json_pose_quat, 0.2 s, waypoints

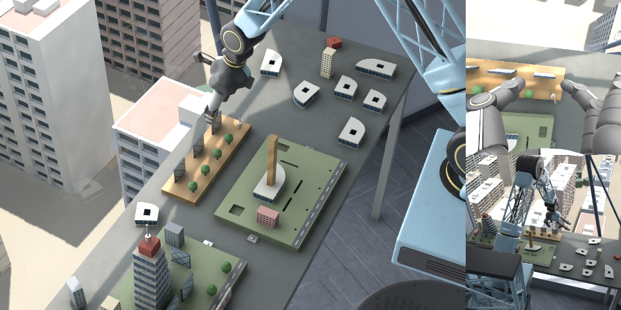R 739 -142 112, 26 -3 -96, -1 -100 3, 64, tips 0 -45 176, 30 122 159, 0 42 178, -30 123 159. Base. Camera 99 1195 1466, 28 -63 -72, -91 -41 0
{"arm": {"position": [0.739, -0.142, 0.112], "rotation": [0.017, 0.991, -0.003, 0.133], "gripper": 0.064, "thumb": [0.000, -0.045, 0.176], "index": [0.030, 0.122, 0.159], "middle": [0.000, 0.042, 0.178], "ring": [-0.030, 0.123, 0.159]}, "base": [0.000, 0.000, 0.000]}

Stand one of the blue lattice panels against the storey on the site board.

{"arm": {"position": [0.746, -0.146, 0.100], "rotation": [0.023, 0.987, -0.029, 0.157], "index": [0.030, 0.125, 0.157], "ring": [-0.030, 0.126, 0.157]}}
